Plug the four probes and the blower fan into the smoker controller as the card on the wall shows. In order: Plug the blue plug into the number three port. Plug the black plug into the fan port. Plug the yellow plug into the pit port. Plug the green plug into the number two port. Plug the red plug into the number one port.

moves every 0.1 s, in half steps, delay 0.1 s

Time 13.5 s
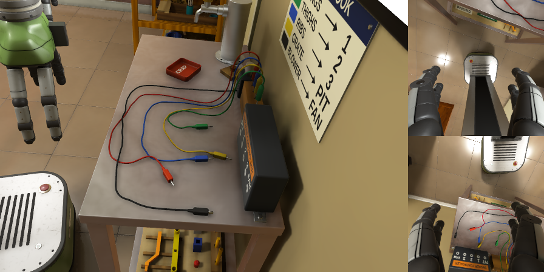C543 R442584348500600500473500596126t518426647i518574647m482574647r482426647e370547357 L409584436500600500527500404126t518574647i518426647m482426647r482574647e337542453

hold
B505499504
B516497516
R502500501 L502500501 B530495530
B541494540
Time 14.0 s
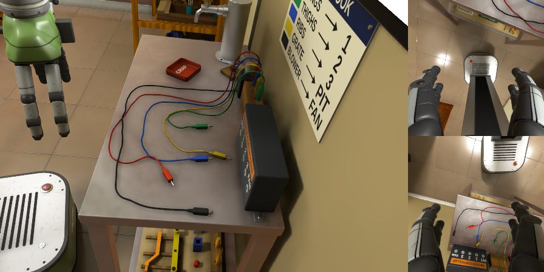C543 R446583351501600500470500595126t518426647i518574647m482574647r482426647e373547357 L410583438501600500530500405126t518574647i518426647m482426647r482574647e338542454

B545493541
B540494537
B527496526
B511498511
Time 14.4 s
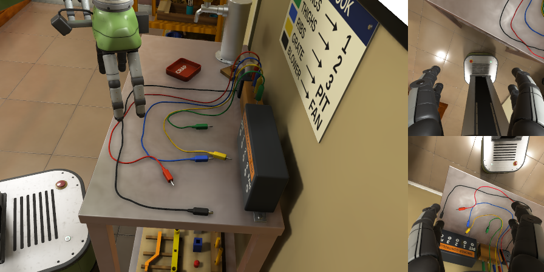C543 R472584367499600500460500592126t518426647i518574647m482574647r482426647e395547364 L426584449499600500540500408126t518574647i518426647m482426647r482574647e350542455

hold
hold
hold
hold
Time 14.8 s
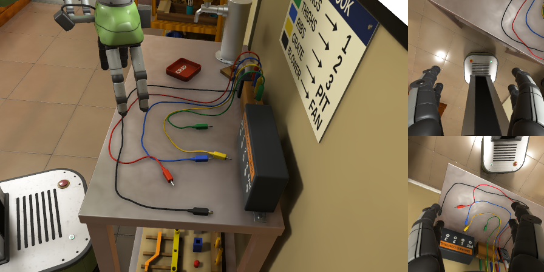C543 R469583367501600500459500591126t518426647i518574647m482574647r482426647e397547365 L423583449501600500541500409126t518574647i518426647m482426647r482574647e350542456

hold
hold
hold
hold
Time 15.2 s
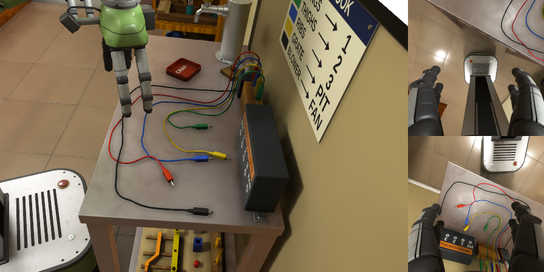C543 R472584368500600500459500591126t518426647i518574647m482574647r482426647e398547365 L426584450499600500541500409126t518574647i518426647m482426647r482574647e351542456

hold
R496498500
R506506502500504500500t500506500i500494500m500494500r500506500
R516514501500510500500t500512500i500489500m500489500r500511500
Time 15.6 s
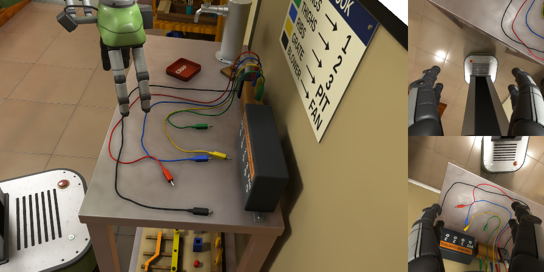C543 R471584368500600500459500591126t518426647i518573647m482573647r482427647e399547365 L424583450500600500541500409126t518574647i518426647m482426647r482574647e351542456

R529526502500516500500t500511500i500489500m500489500r500511500e521508501
R537538505500524500500t500509499i500489499m500489499r500511499e528508501
R540544504500528500500t500506500i500491500m500491500r500509500
R541544502501530498500t500505500i500496500m500496500r500504500
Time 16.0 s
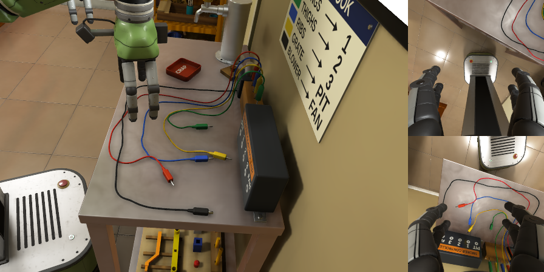C543 R477590369499600500472500596103t518440647i518559647m482559647r482441647e403549365 L425584450500600500541500409126t518574647i518426647m482426647r482574647e351542456

R544542502499528497500t500501500i500498500m500498500r500502500
R541542502499528497500t500504501i500486500m500486500r500514500
R536536504501524498500t500498500i500498500m500498500r500502500
R528528504501520498500t500503500
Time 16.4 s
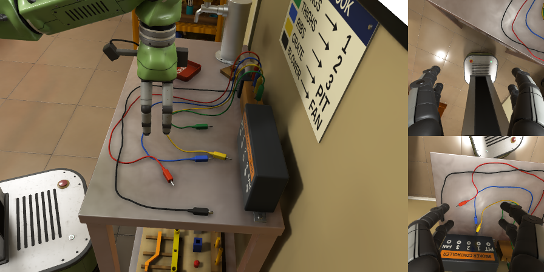C543 R486599369500600500492500600090t518444647i518550647m482550647r482450647e411554366 L425584450500600500541500409126t518574647i518426647m482426647r482574647e351542456

R518518502501514498500
R509512501498508499500
hold
hold
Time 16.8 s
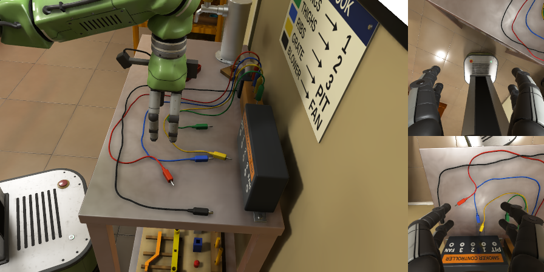C543 R490603369500600500501500600092t518446647i518554647m482554647r482446647e415555366 L425584450500600500541500409126t518574647i518426647m482426647r482574647e351542456

R498498499501500498500
hold
hold
hold
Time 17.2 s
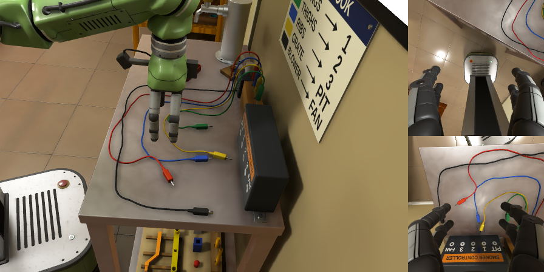C543 R490603369500600500501500600092t518446647i518554647m482554647r482446647e415556366 L425584450500600500541500409126t518574647i518426647m482426647r482574647e351542456

hold
R497498501
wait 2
R506504502500498500500t500505500i500495500m500495500r500505500
R521514501500496500500t500511500i500490500m500490500r500510500
R538532503500492500500t500511500i500489500m500489500r500511500
R553548503500488500500t500508500i500489500m500489500r500511500
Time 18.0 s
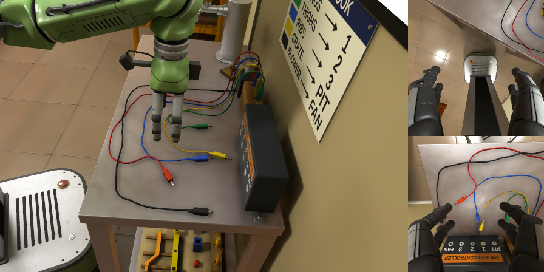C543 R492605370500600500499500600083t518451647i518550647m482550647r482450647e416556366 L425584450500600500541500409126t518574647i518426647m482426647r482574647e351542456

R556562505500486500500t500504500i500488500m500488500r500512500
R550568503501488498500t500503500i500488500m500488500r500512500
R534564502501490498500t500505500i500488500m500488500r500512500
R518554502501492498500t500510500i500488500m500488500r500512500
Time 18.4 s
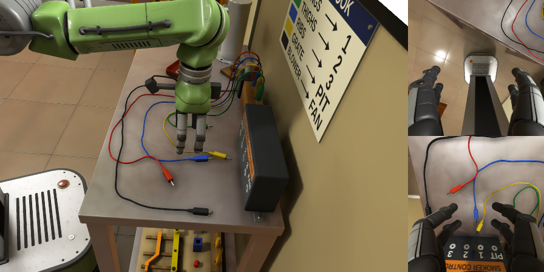C543 R503617370499600500491500600060t518459647i518536647m482536647r482464647e427556367 L425584450500600500541500409126t518574647i518426647m482426647r482574647e351542456

R504538500499494497500t500512500i500494500m500494500r500506500
R498522499t500512500i500495500m500495500r500505500
R498508499t500507498i500488497m500488497r500512497
R500502500t500502500i500498500m500498500r500502500
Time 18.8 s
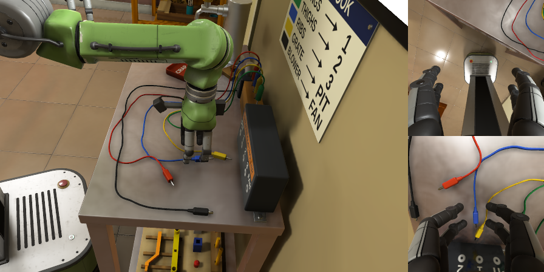C543 R506626370500600500486500599038t518472647i518526647m482526647r482474647e429557367 L425584450500600500541500409126t518574647i518426647m482426647r482574647e351542456

Rt500502500i500501500r500499500
hold
R497498501
Rm500501500
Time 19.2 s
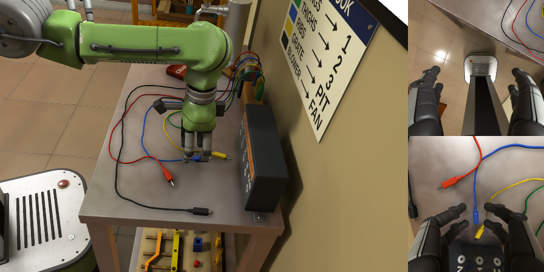C543 R506626370500600500487500599031t518476647i518523646m482523647r482477646e429557367 L425584450500600500541500409126t518574647i518426647m482426647r482574647e351542456

hold
hold
R498508499t500505500i500495500m500495500r500505500
R498516499500498500500
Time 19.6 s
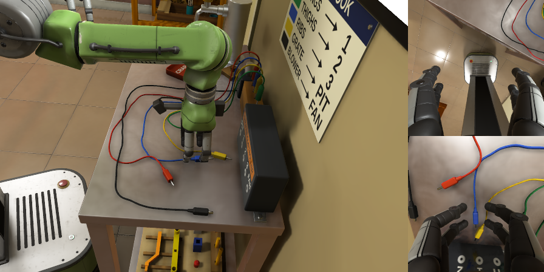C543 R506626370500600500487500599031t518477647i518524646m482524647r482476646e429557367 L425584450500600500541500409126t518574647i518426647m482426647r482574647e351542456

R498520499
R497516501t500506498i500491497m500490497r500509497
R497510501t500501500i500499500m500499500r500501500
hold
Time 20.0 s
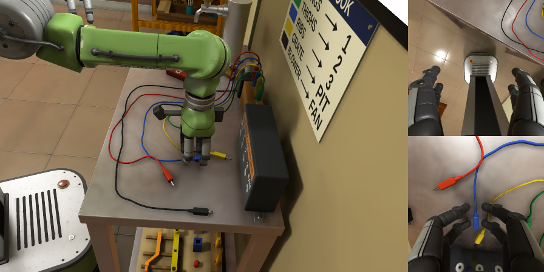C543 R506630370500600500486500599017t518484646i518516645m482516646r482484645e430557367 L425584450500600500541500409126t518574647i518426647m482426647r482574647e351542456

Rt500498501
hold
Rt500502500i500498500m500497500r500502500
R498502499t500505500i500496500m500495500r500504500
R498506499i500496500m500495500r500504500
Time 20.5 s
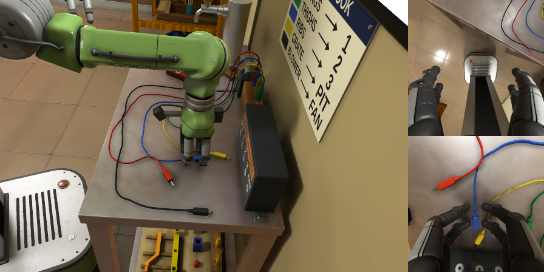C543 R506630370500600500486500599018t518483646i518517646m482517647r482483646e430557367 L425584450500600500541500409126t518574647i518426647m482426647r482574647e351542456

R497506501t500505500i500496500m500495500r500504500
Rt500505500i500496500m500495500r500504500
Rt500505500i500496500m500495500r500501500
Rt500505500i500496500m500500499r500499500
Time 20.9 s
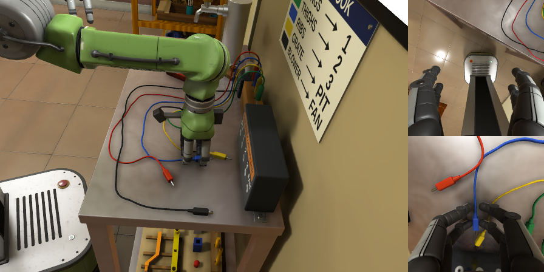C543 R506631370500600500486500599007t518490646i518513646m482512647r482486647e430558367 L425584450500600500541500409126t518574647i518426647m482426647r482574647e351542456

Rt500505500i500495500m500500499
Rt500505500
Rt500505500i500495500
Rt500506500i500495500
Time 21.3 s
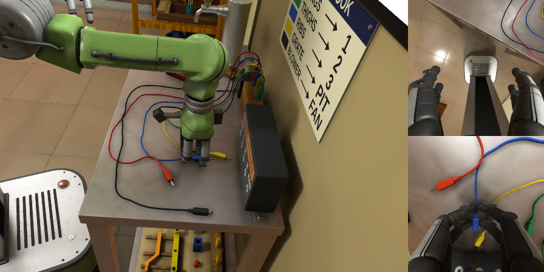C543 R506632370500600500486500599000t518495647i518509647m482512647r482485647e430558367 L425584450500600500541500409126t518574647i518426647m482426647r482574647e351542456

Ri500494499
Rt500503499i500492499
Rt500509495i500487494m500491496r500510496
Rt500521488i500472484m500475488r500526488
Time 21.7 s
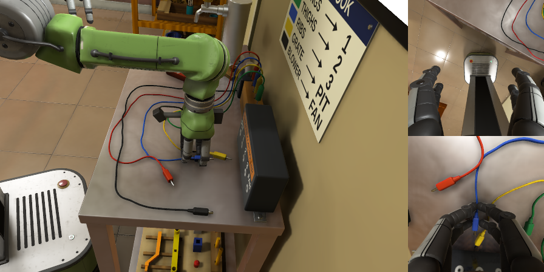C543 R506631370500600500486500599000t518496648i518508648m482512646r482485647e430558367 L425584450500600500541500409126t518574647i518426647m482426647r482574647e351542456

Rt500530480i500460471m500463476r500538477
Rt500532477i500457467m500461473r500539474
R498498499t500532478i500458468
R500486500m500462474r500538475
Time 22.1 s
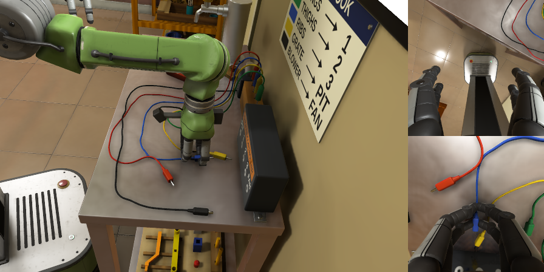C543 R506632370500600500486500599000t518498647i518507647m482510645r482488645e430558367 L425584450500600500541500409126t518574647i518426647m482426647r482574647e351542456

R502472497
R509452486499502502500
R515442472500504504500
R527454453500504504500
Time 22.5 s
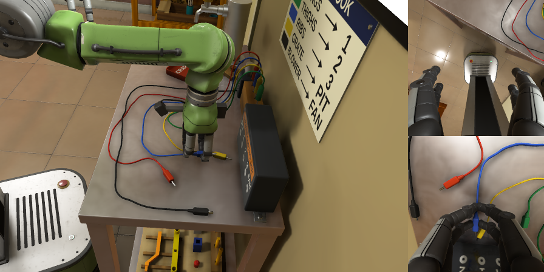C543 R507625368499600500487500599000t518498647i518507647m482510645r482488645e430557366 L425584450500600500541500409126t518574647i518426647m482426647r482574647e351542456

R536476440500504504500
R537492441500504504500
R533500452
R523504472
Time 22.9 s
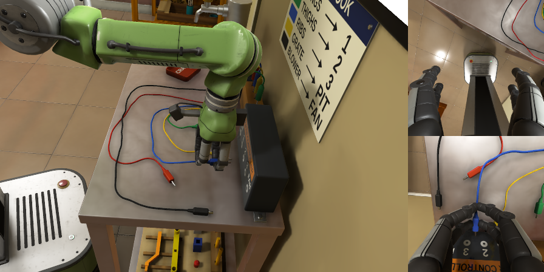C543 R514621357496600500489499599000t518498647i518507647m482510645r482488645e439552363 L425584450500600500541500409126t518574647i518426647m482426647r482574647e351542456

R515504488
R506502499
R500498500
hold
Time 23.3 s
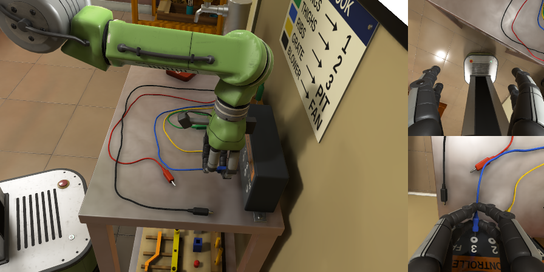C543 R518621354496600500490500599000t518498647i518507647m482510645r482488645e444550361 L425584450500600500541500409126t518574647i518426647m482426647r482574647e351542456

hold
R499498502500502500500
hold
hold
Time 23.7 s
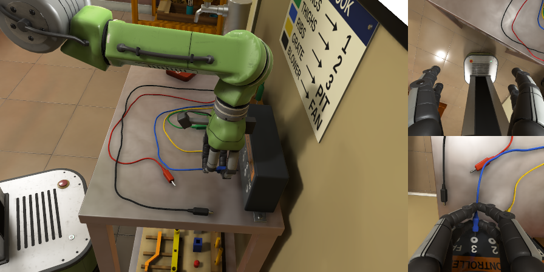C543 R518621354496600500490500600000t518498647i518507647m482510645r482488645e444550361 L425584450500600500541500409126t518574647i518426647m482426647r482574647e351542456

hold
R506498499499502497500
R515500498499504497500
R517502499499504497500
R516502501
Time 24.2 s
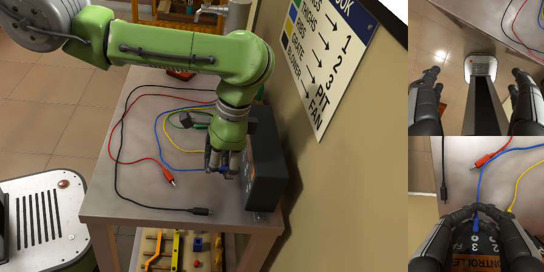C543 R519622354497600500492500600000t518498647i518507647m482510645r482488645e445550361 L425584450500600500541500409126t518574647i518426647m482426647r482574647e351542456

R512502500
R513498501
R516494501
R519492500
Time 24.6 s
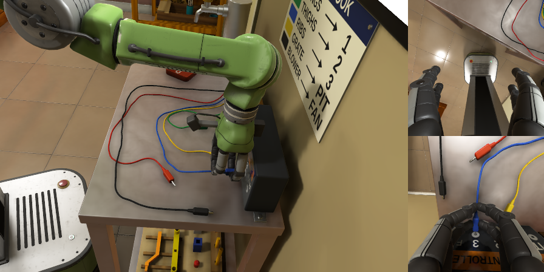C543 R522623354497600500493500600000t518498647i518507647m482510645r482488645e448548361 L425584450500600500541500409126t518574647i518426647m482426647r482574647e351542456

R520492498
R522492499
R520490498
R520490498
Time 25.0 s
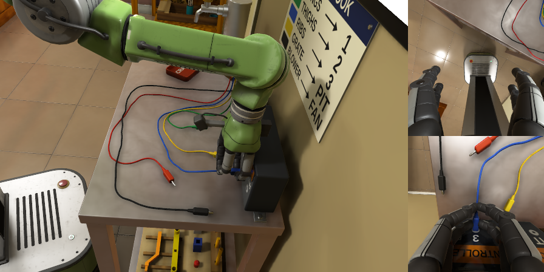C543 R525622354496600500493500600000t518498647i518507647m482510645r482488645e452546361 L425584450500600500541500409126t518574647i518426647m482426647r482574647e351542456

R519490496
hold
hold
R506496499
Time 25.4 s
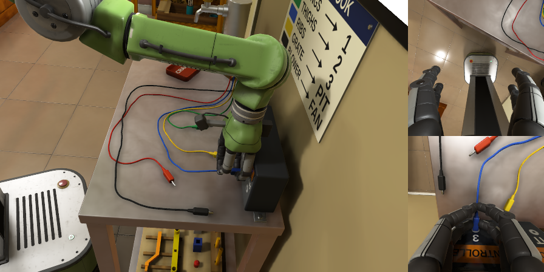C543 R525622354496600500493500600000t518498647i518507647m482510645r482488645e453545361 L424583450500600500541500409126t518574647i518426647m482426647r482574647e351542456

R493500500
R491500499
hold
hold
